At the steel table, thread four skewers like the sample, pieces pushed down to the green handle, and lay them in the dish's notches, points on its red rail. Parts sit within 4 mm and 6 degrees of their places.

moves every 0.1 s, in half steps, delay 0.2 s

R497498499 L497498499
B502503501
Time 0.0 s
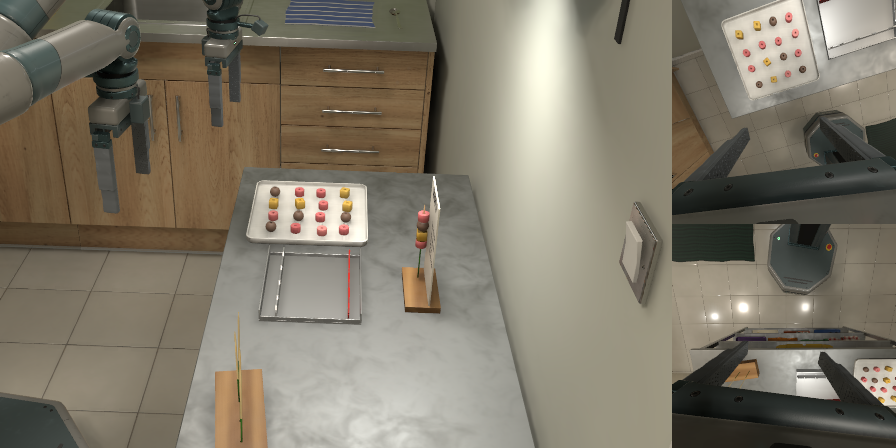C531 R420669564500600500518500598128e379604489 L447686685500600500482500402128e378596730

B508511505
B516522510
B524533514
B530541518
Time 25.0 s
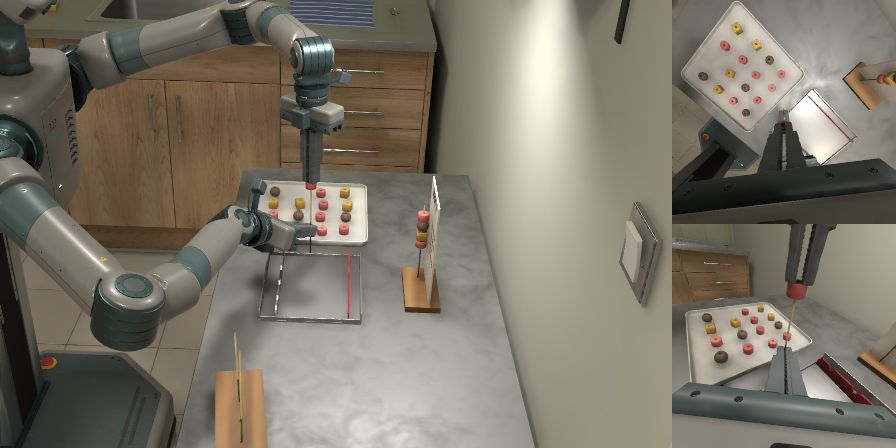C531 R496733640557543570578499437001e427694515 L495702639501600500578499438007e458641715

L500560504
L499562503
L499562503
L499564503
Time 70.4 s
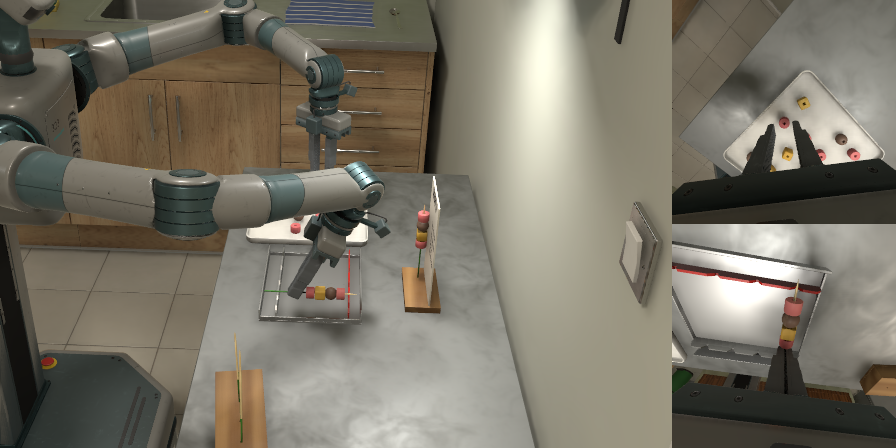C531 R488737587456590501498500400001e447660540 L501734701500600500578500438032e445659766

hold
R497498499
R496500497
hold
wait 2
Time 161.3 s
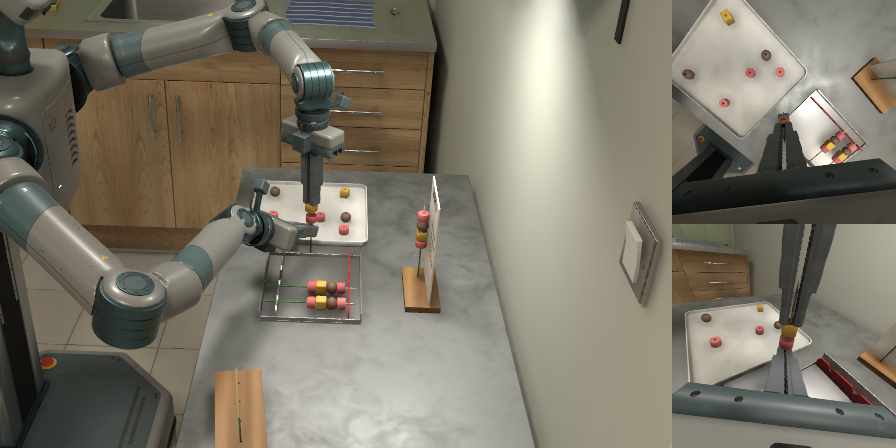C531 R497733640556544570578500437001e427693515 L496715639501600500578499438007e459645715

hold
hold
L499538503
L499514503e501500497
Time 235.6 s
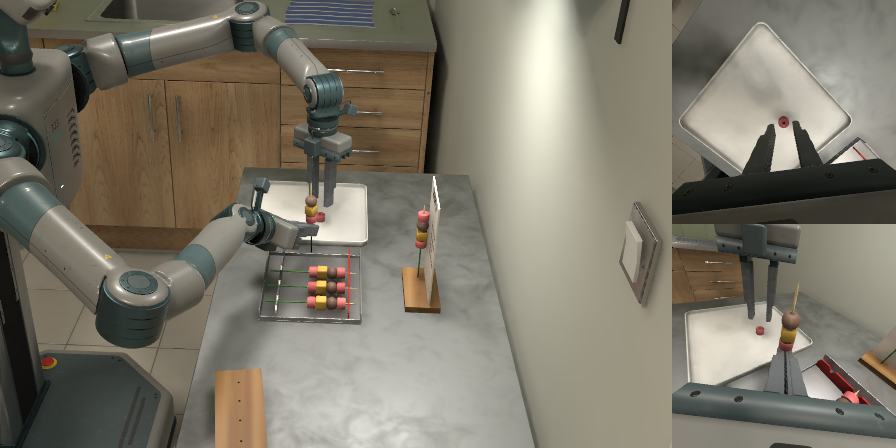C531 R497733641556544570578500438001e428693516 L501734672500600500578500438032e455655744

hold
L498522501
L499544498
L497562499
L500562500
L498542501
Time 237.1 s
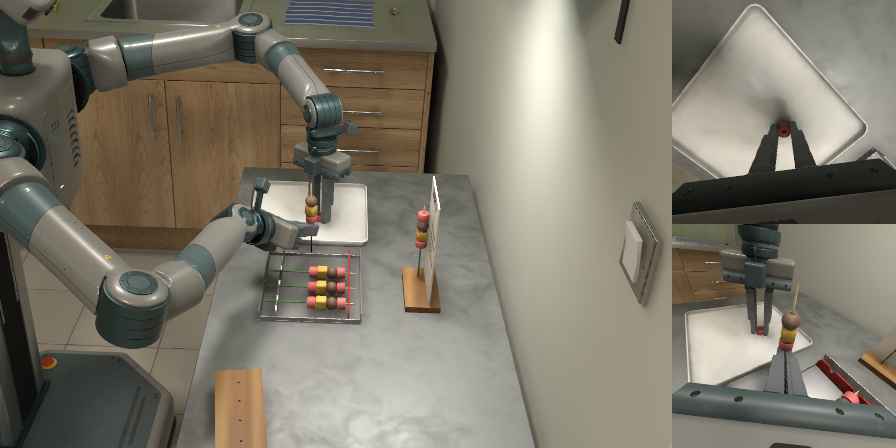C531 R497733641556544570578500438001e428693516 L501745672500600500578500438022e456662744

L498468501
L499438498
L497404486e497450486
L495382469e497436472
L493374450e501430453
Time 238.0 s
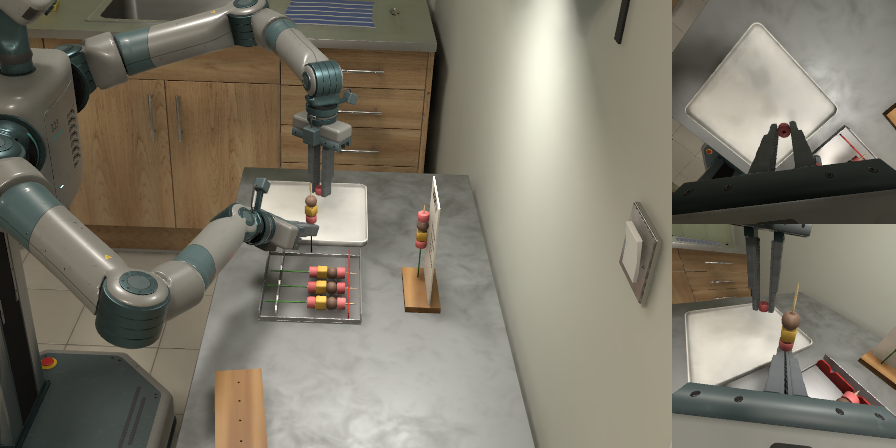C531 R497733641556544570578500438001e428693516 L500722666500600500578500438022e456649738

L488406414e500454411
L486434415e501466412
L488460423500498500500
L492482448
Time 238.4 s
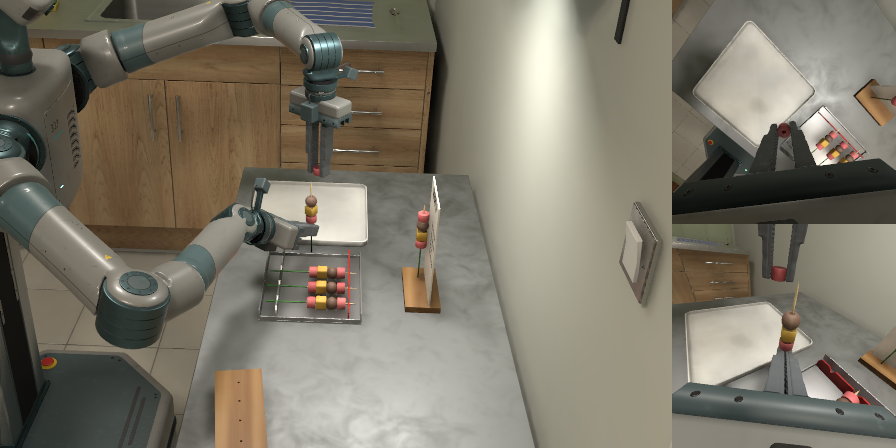C531 R497733641556544570578500438001e428693516 L499703652500600500578500438022e456639726

hold
hold
hold
L492498493
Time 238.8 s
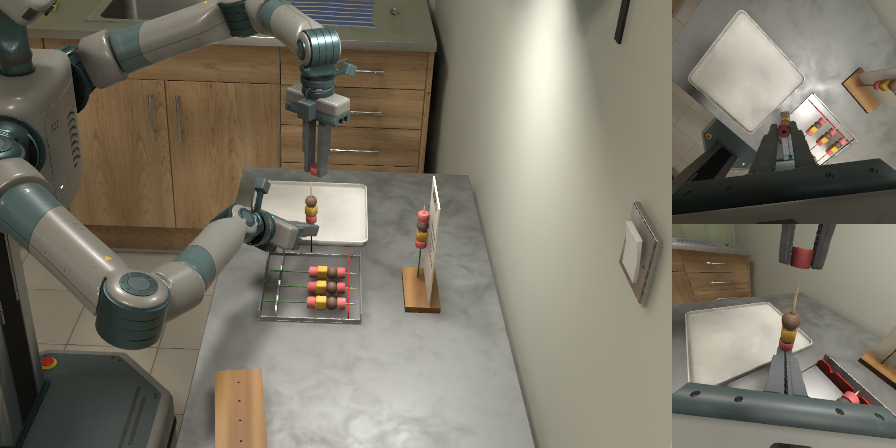C531 R497733641556543571578500438001e428693516 L498699642500600500579501438022e456636716

L485500483
L484504481498502501500
L486506485
L490516494
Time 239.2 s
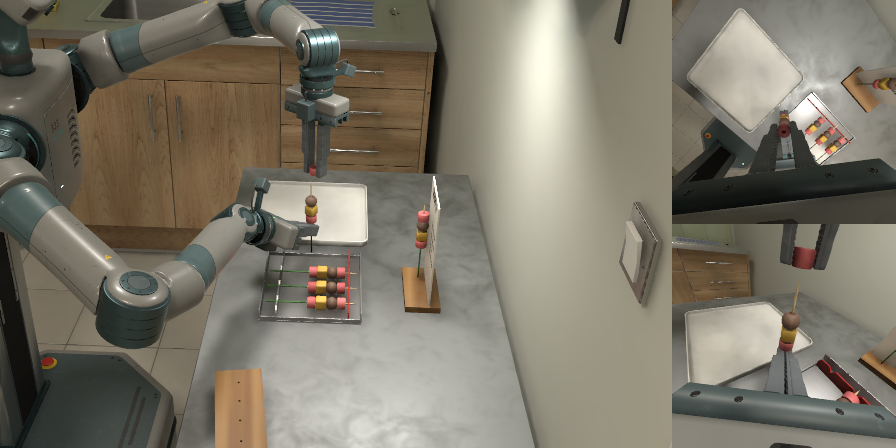C531 R497733641556544570578500438001e428693516 L497699640500600500579500438022e456636715

L495522498
L496530502
L499530503
L496522502
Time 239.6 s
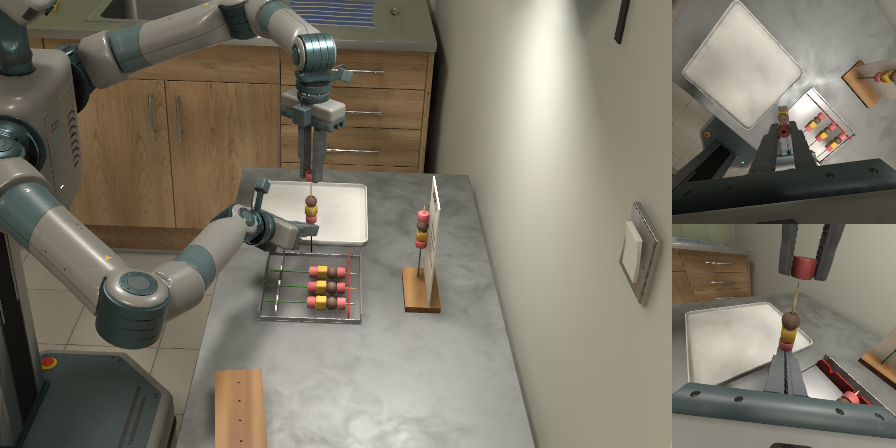C531 R497733641556544570578500438001e428693516 L495701638499600499578500438022e456637714

L498512501
hold
L498502501
hold
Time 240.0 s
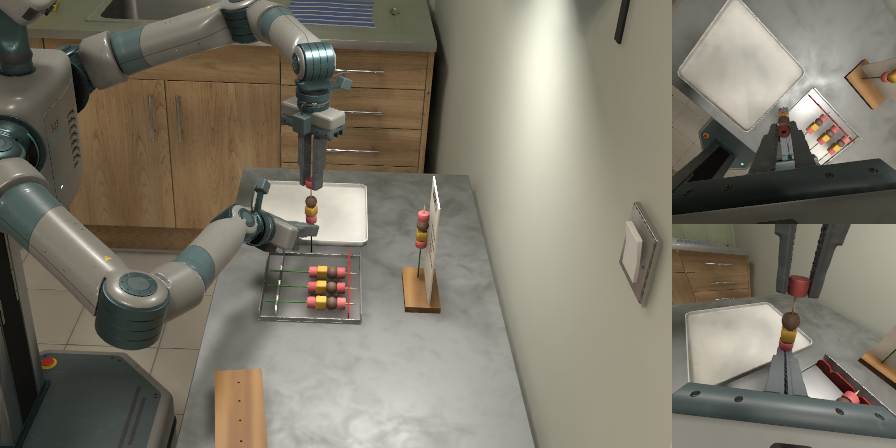C531 R497733641556543571578500438001e428693515 L495705638499600500578500438022e457639715

hold
L499498503
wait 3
L498498501500500500510
hold
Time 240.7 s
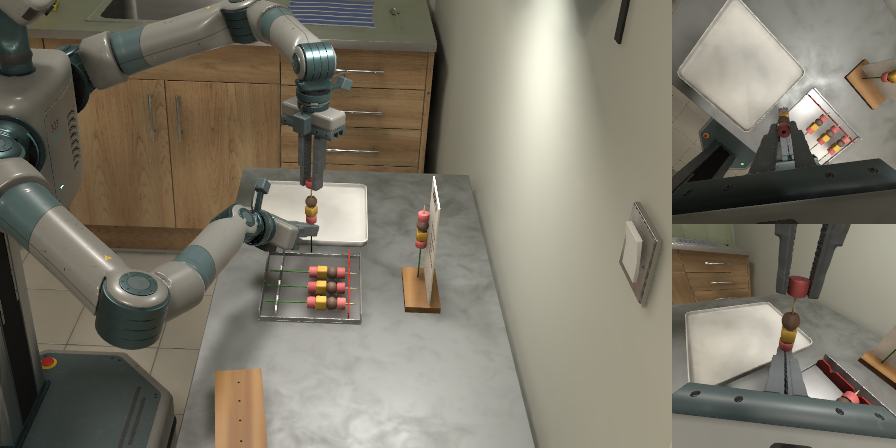C531 R497733641556544571578500438001e428693515 L495705638499600500578500438022e457640715

hold
hold
L497492504
L497474504
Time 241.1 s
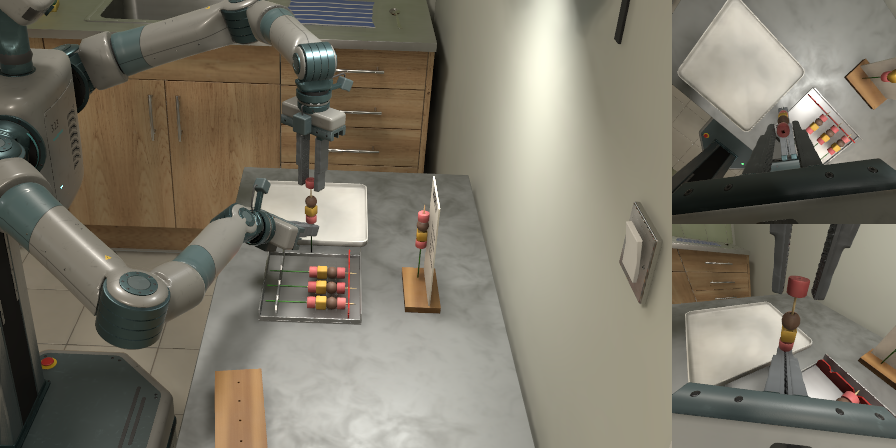C531 R497733641556544570578500438001e428693516 L495705638499600500578500438032e457640714

L497464504499500498500
L498468501
hold
hold
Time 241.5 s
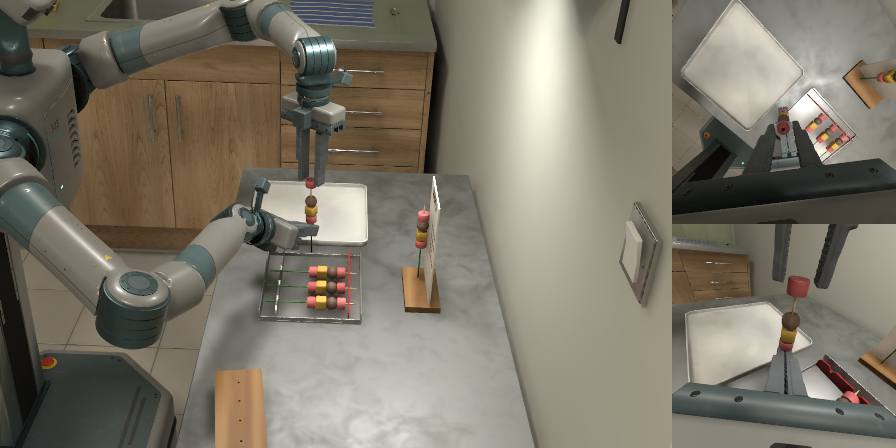C531 R497733641556544570578500438001e428693516 L495701638500600499578500438032e457638714

hold
L497498504500500500477
hold
hold
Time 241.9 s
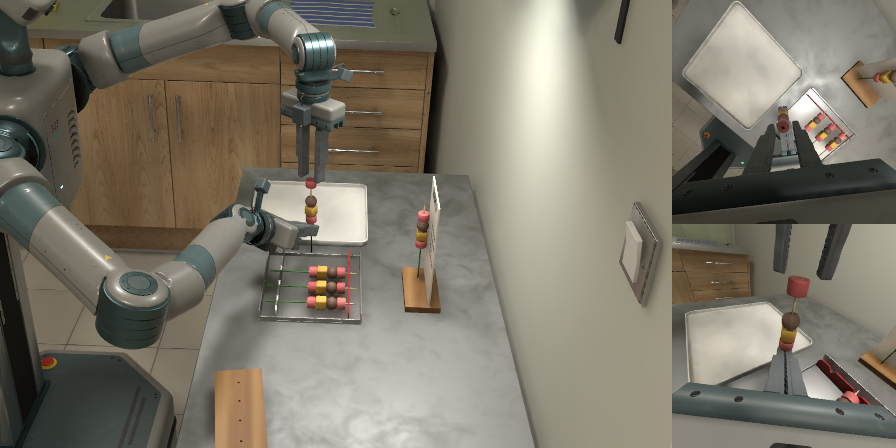C531 R497733641556544570578500438001e428693516 L495700638500600499578500438032e456637714

hold
L498500501
L498510501
L499524503
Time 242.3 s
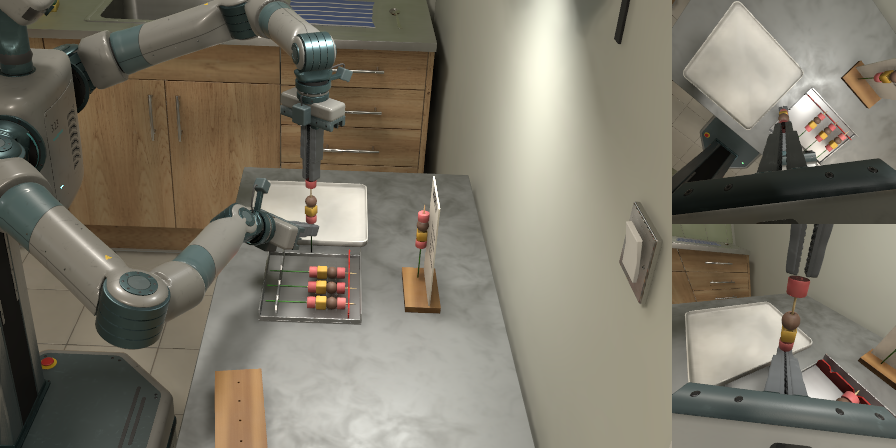C531 R497733641556544570578500438001e428693516 L495700638500600499578500438007e456637714

L499536503
L499540503
L500544504
L500548504
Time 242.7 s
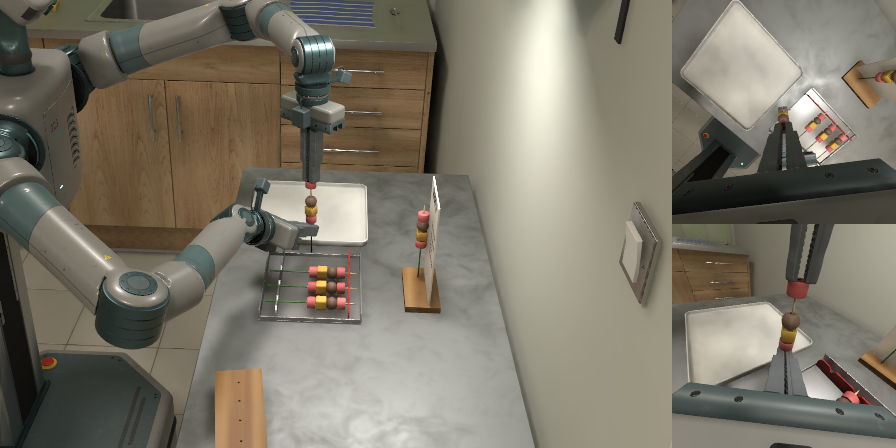C531 R497733641556544570578500438001e428693516 L495701638500600499578499438007e457638715

L503550505
L503554505
L503556505
L503556505
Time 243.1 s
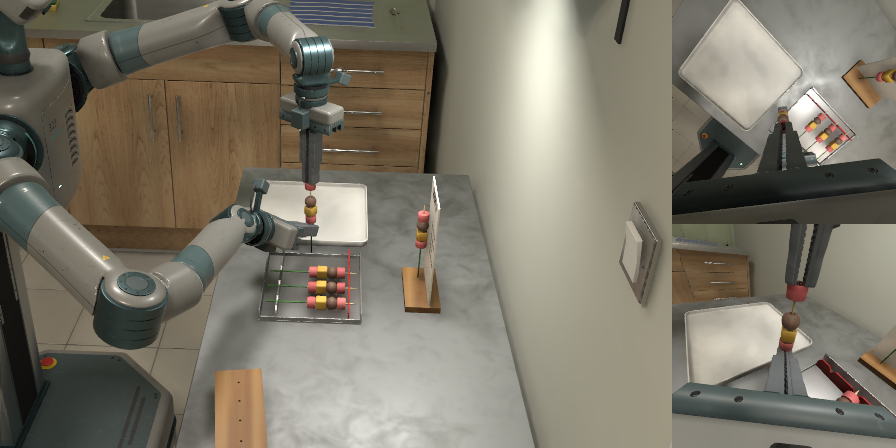C531 R497733641556543570578500438001e428694516 L495702638501600499578499438007e457639715

L501558506
L500560504
L500560504
L502562504
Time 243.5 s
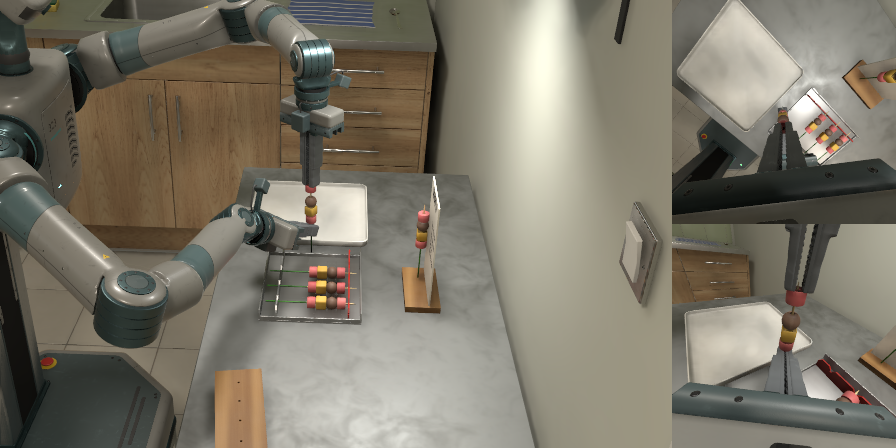C531 R497733641556544570578500438001e428693516 L495704638501600499578499438007e457640715

L502562504
L501564506
L501564506
L501564506
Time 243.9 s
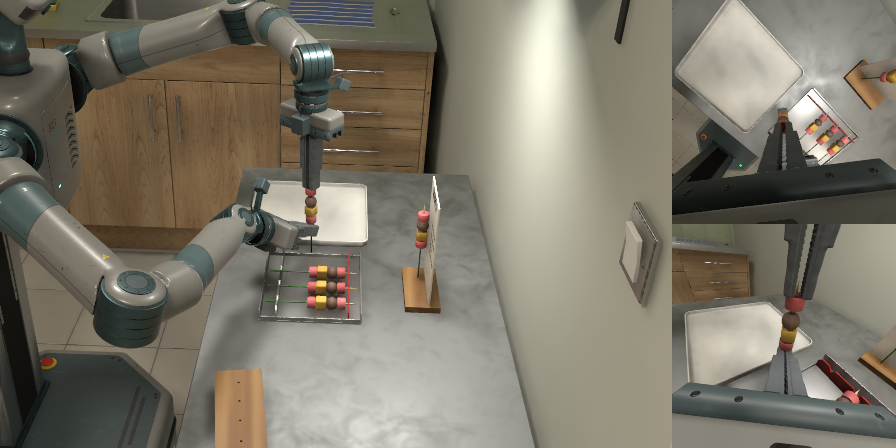C531 R497733641556544570578500438001e428693516 L495705638501600499578499438007e457641715

L500562504e507524501
L500556504
L500526504
L499494503
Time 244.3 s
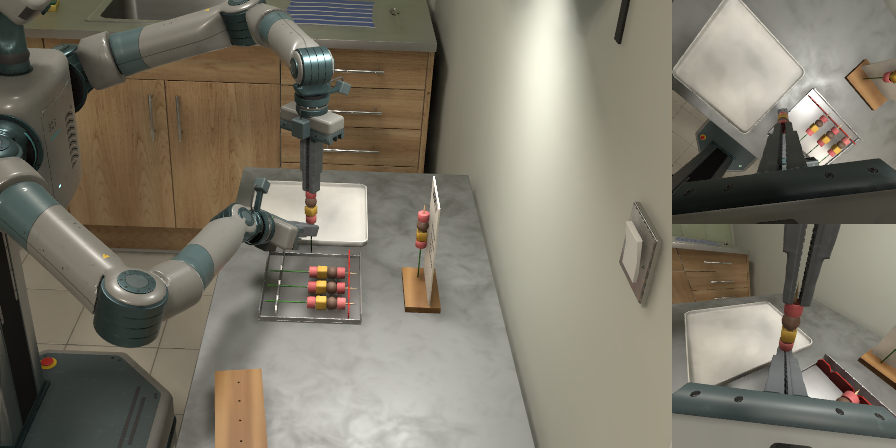C531 R497733641556544570578500438001e428693516 L495707638501600499578499438007e458642715

L499484503
L496482502
hold
hold
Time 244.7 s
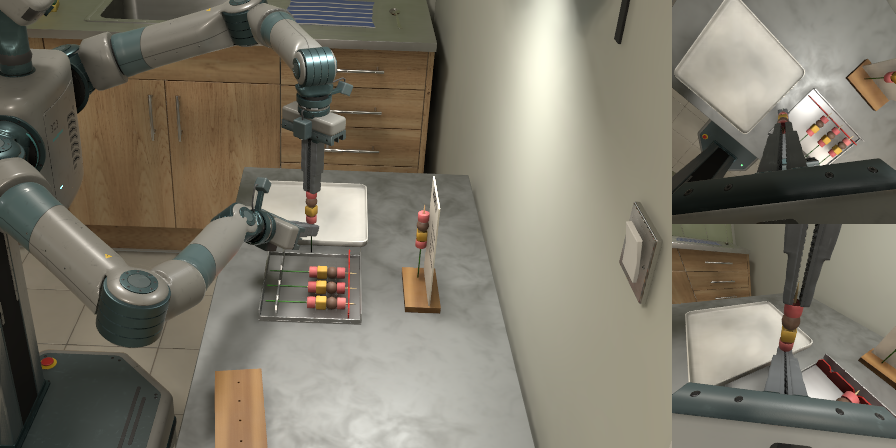C531 R497733641556544571578500438001e428692516 L496707638500600500578500438007e457641715

hold
hold
L514498520500500500533
L527496540
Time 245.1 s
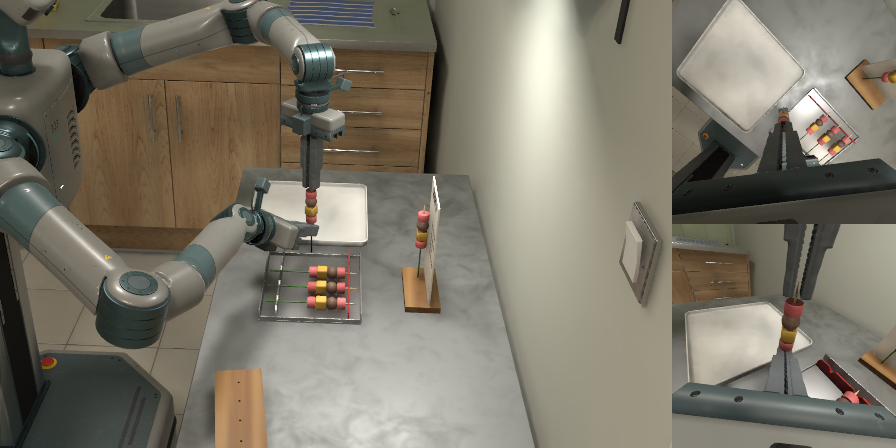C531 R497733641556544570578500438001e428693516 L495705638500600499578500438007e457640715

L539492568
R498498501 L537488587
R498486501496502506500 L528484605e491498572
R498472501493506513500 L517482614e484494584
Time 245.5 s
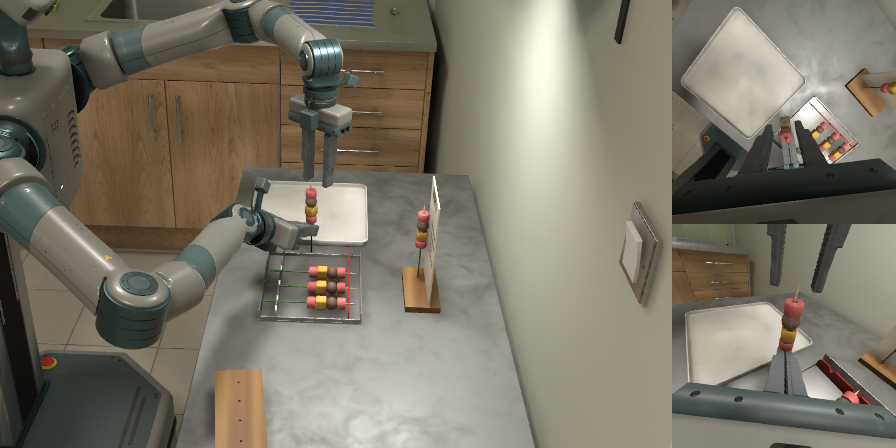C531 R497733641556544570578500438001e428693516 L500705645500600500578500438040e457641718

R497462499488514529500 L509478621
R494464496480520544500 L508478622
R494466492474526556500 L507476620
R491472491472528559500e554372562 L507480615
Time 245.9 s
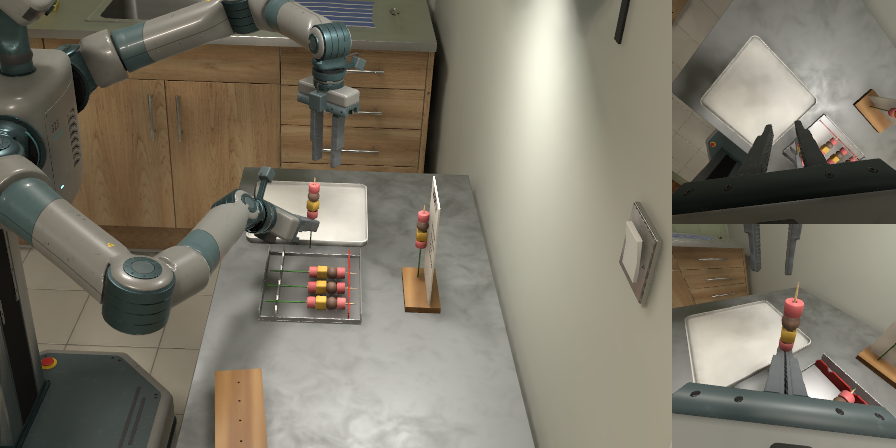C531 R497729641555552566575505434001e430687517 L503702663500600499578500438040e455640732

R488476486470528560500e549382570 L504484597
R487482482470528560500e544398574 L503488572
R485490474471528562500 L501492542
R484498468473528561500
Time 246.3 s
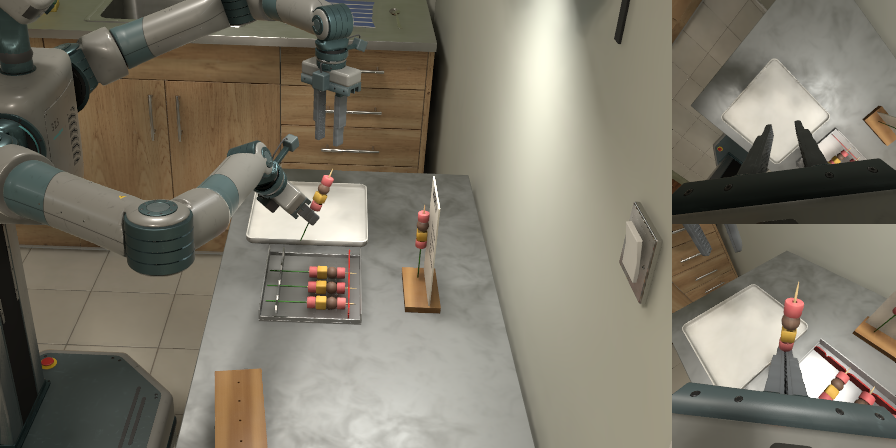C531 R497725639544574551562515423001e438667525 L504699680500600499578499438040e450639746

R483510462473528561500
R482520460473528561500
R481526463473528561500
R481530467473528561500
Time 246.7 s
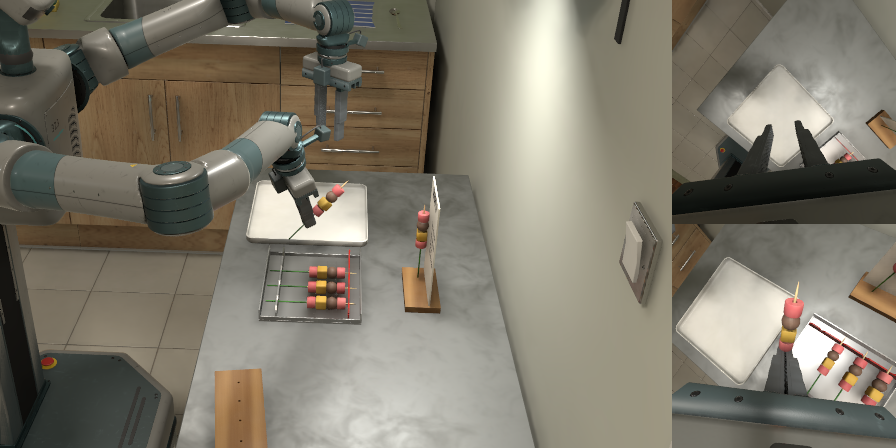C531 R495725634522592531543520412001e444656536 L505698685500600499578500438040e449640749

R482532473472528559500
R483534479472528559500
R482534487472528559500
R481534489472526556500
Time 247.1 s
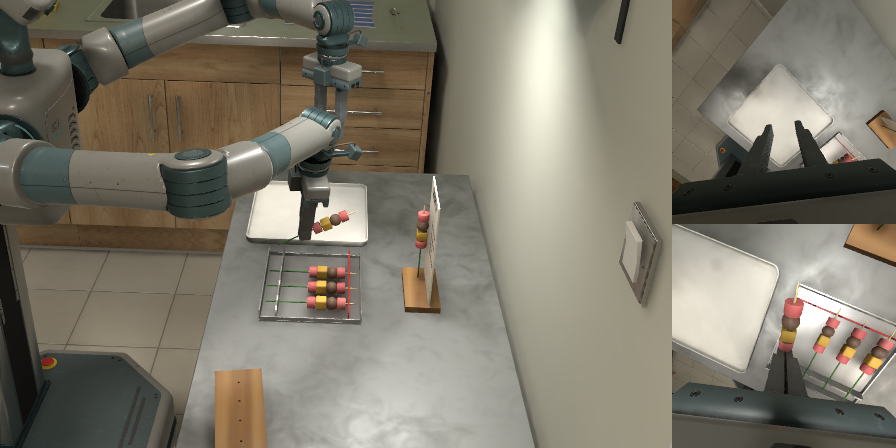C531 R492730628487598513518515403001e450656548 L505698685500600500578500438040e449640749

R484528495477522547500
R485522496483516538500
R490512498489510523500
hold
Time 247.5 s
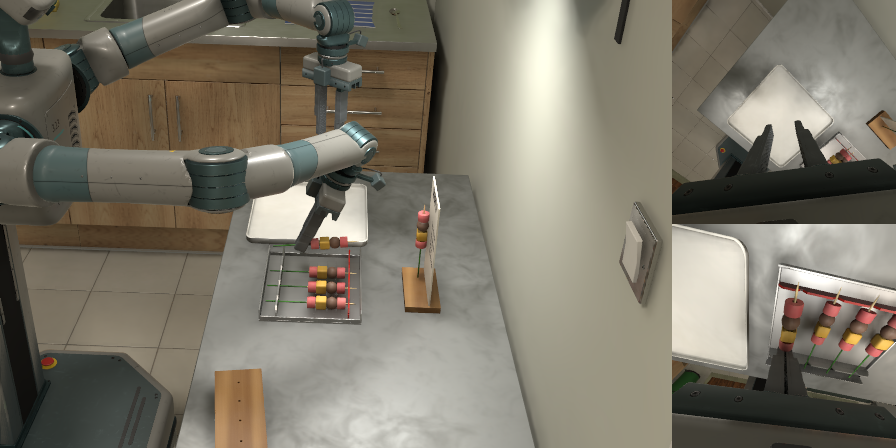C531 R490735626461592504502505400001e456662564 L505698685500600500578500438040e449640749

hold
hold
hold
hold
hold
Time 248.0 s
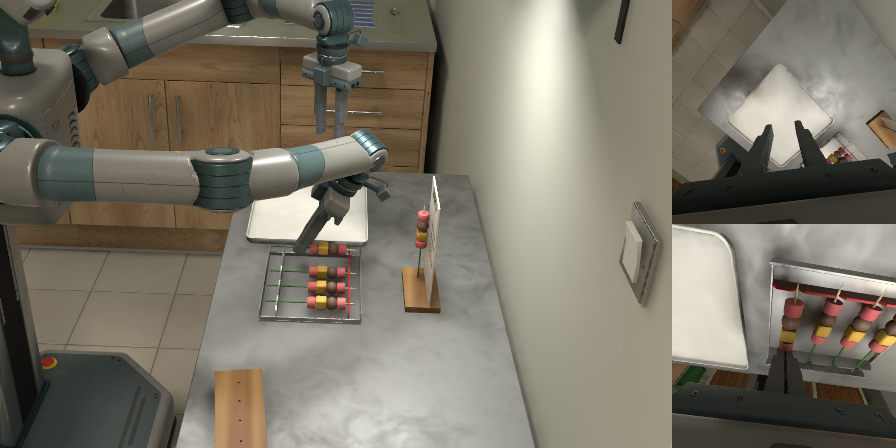C531 R489737626452588501498500400001e457665570 L505698685500600499578500438040e449639749

R498500496 L496498497
hold
hold
R496500497
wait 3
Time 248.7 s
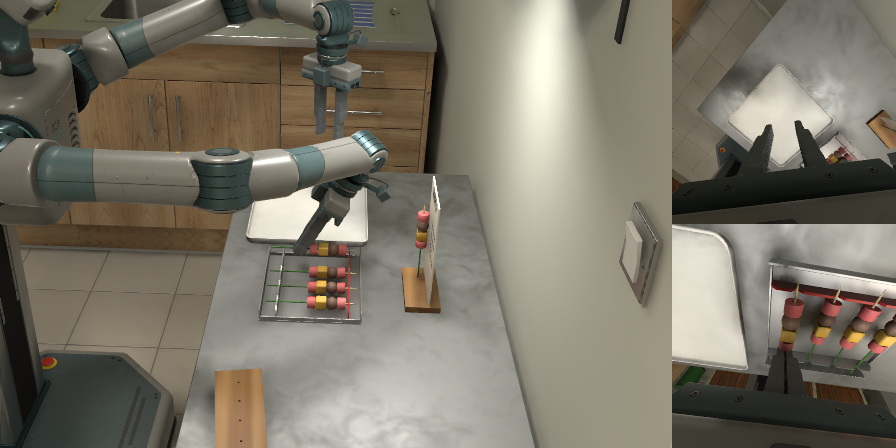C531 R489737626452588501498500400001e457665570 L505698685500600499578500438040e449640749

R497510499
R497522499
R497530499
R499528498
R499518498
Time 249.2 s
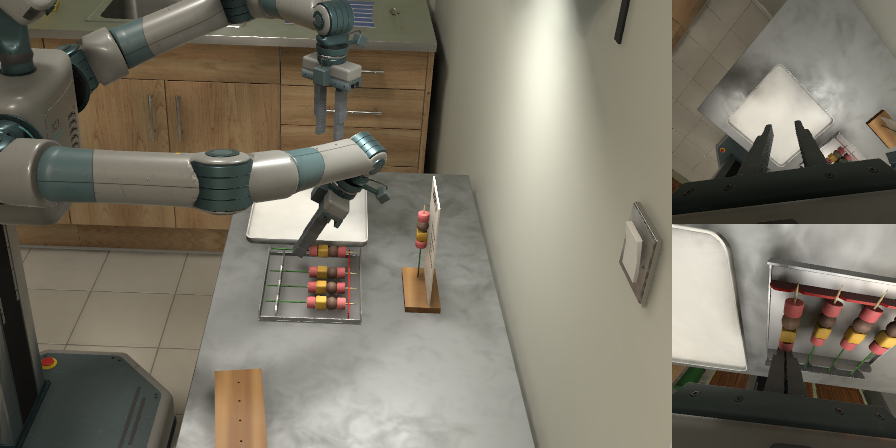C531 R489739626452587501498500400001e457666569 L505698685500600499578500438040e449639749

hold
hold
hold
R497500499500500500522
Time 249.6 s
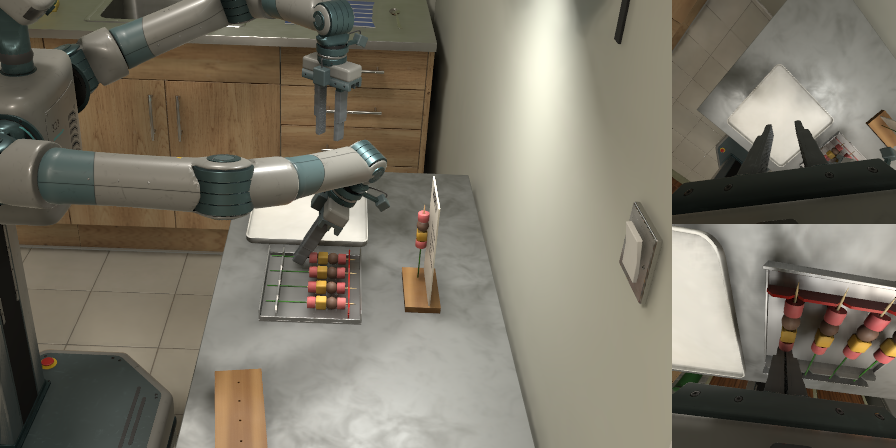C531 R489743626452588501498500400001e458668570 L505698685500600499578500438040e449639749

hold
hold
hold
R496492500
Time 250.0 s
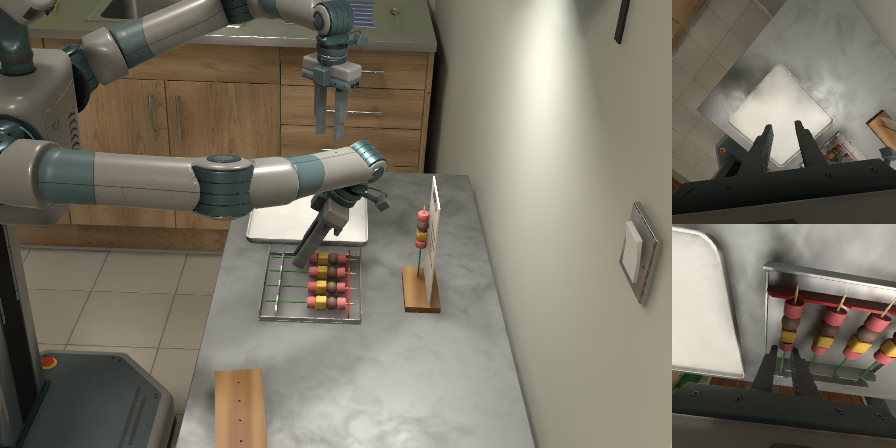C531 R489743626452588501498500400023e458668569 L505698685500600499578500438040e449640749

R498472501
R497448499
R495424494500500496500
R491412487500500491500e491442478
R486414476499500480500e479428450
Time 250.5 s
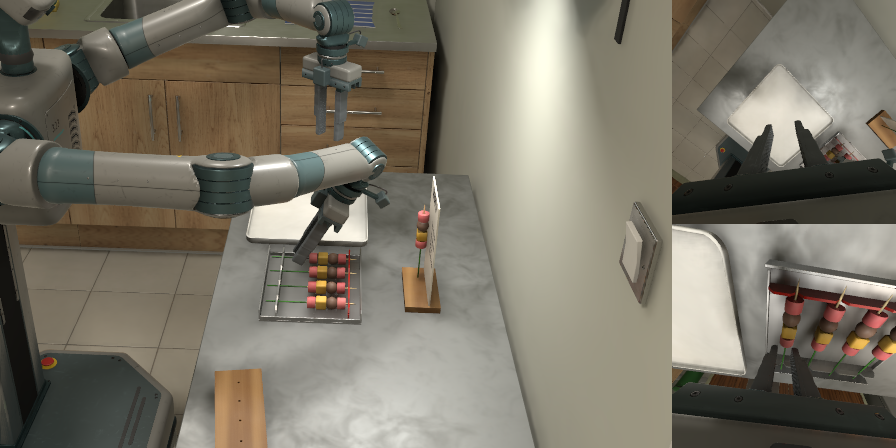C531 R489740626452588501498500400023e457667569 L505698685500600499578500438040e449640749

R481424467500500469500
R478434457498500461500
R477438454498500456500
R476438452498500456500 L497498499
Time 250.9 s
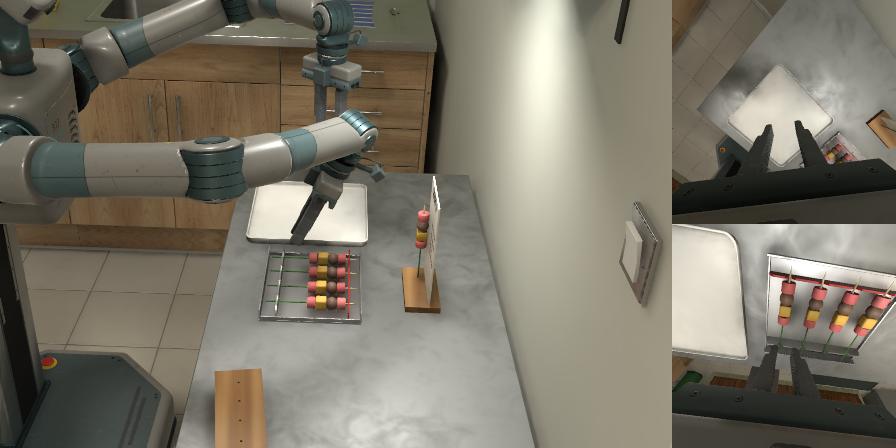C531 R487726623461592501498500400023e454655561 L505698685500600499578500438040e449639749

R477440454499500458500
R480448461501500466500
R485460470500500473500
R491476482
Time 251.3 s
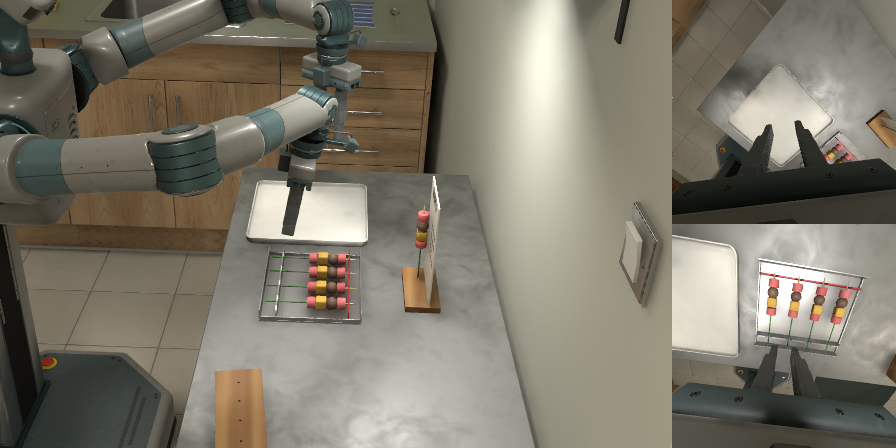C531 R484718616482598500498499400023e445643545 L505698685500600499578500438040e449639749

hold
hold
R497498499500500500500
hold
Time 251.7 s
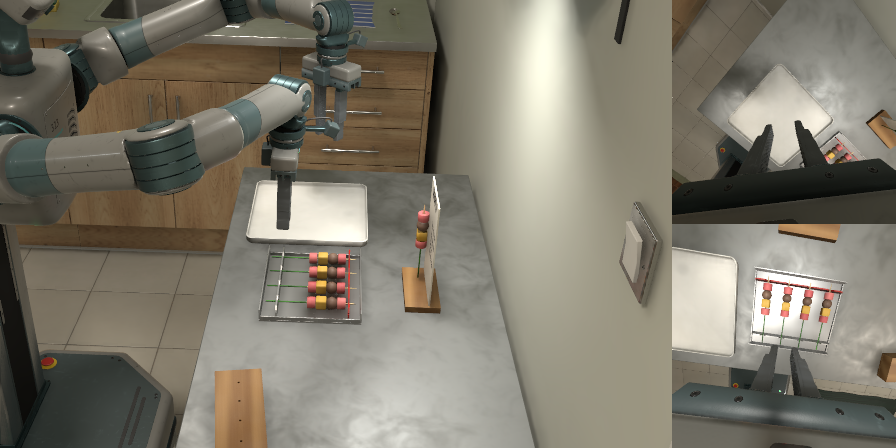C531 R482712611497600500498500400023e440639538 L504698685500600499578500438040e449639749

hold
hold
R498498501
hold
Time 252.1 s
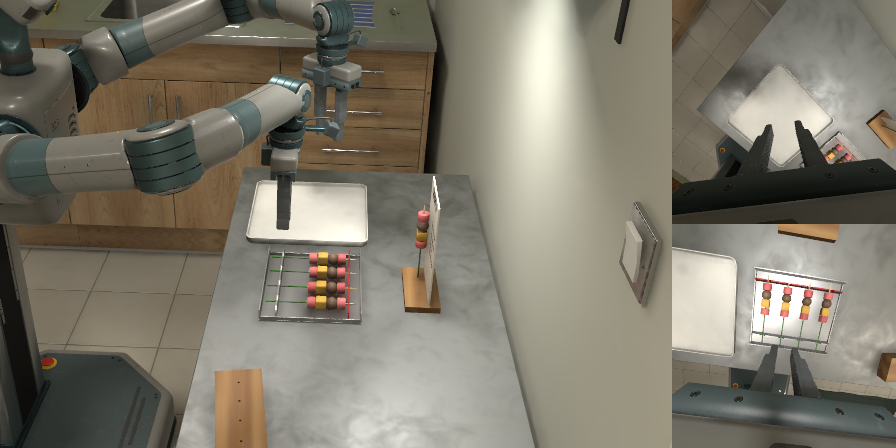C531 R482711611497600500498500400023e440639538 L505698685500600500578500438040e449639749

hold
hold
hold
hold
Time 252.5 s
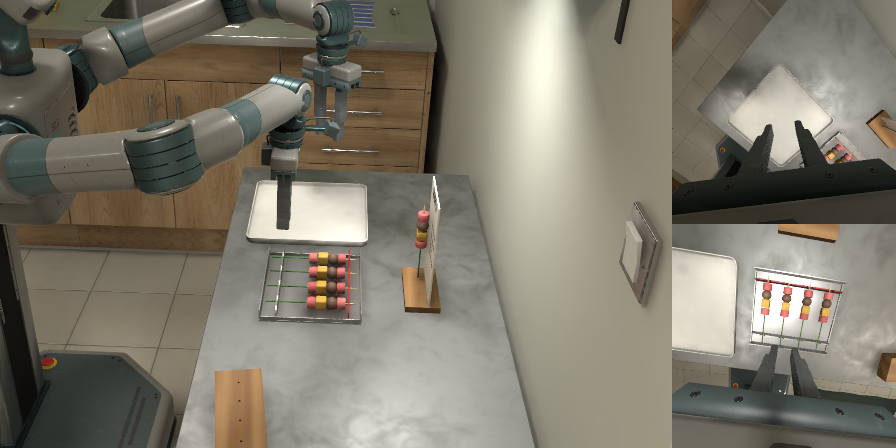C531 R482711611497600500498500400023e440639538 L505698685500600500578500438040e449639749

hold
hold
hold
hold
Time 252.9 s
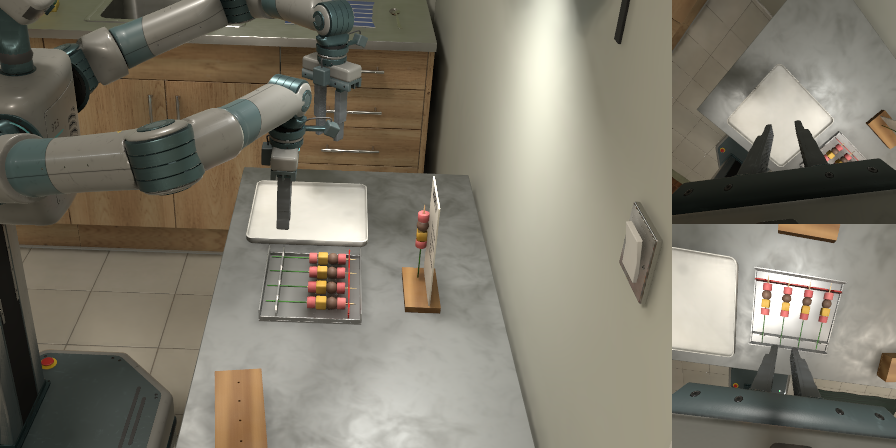C531 R482711611497600500498500400023e440639538 L505698685500600500578500438040e449639749

done
